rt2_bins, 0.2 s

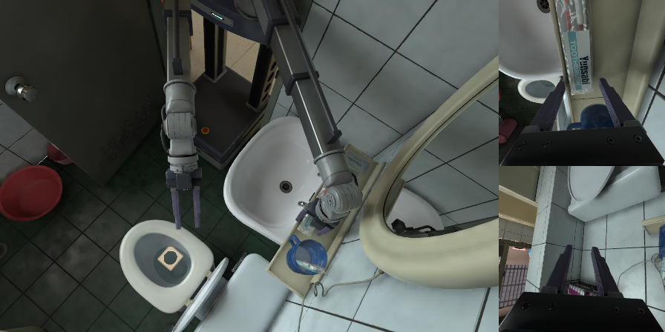R 771 477 1081, 62 56 -54, -67 74 0, 35. L 551 748 973, 8 3 -100, -2 100 3, 63. Camera 836 606 1798, -37 -12 -92, -58 81 12

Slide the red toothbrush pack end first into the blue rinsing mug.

0 128 128 128 128 128 128 144 128 128 128 128 132 129 55
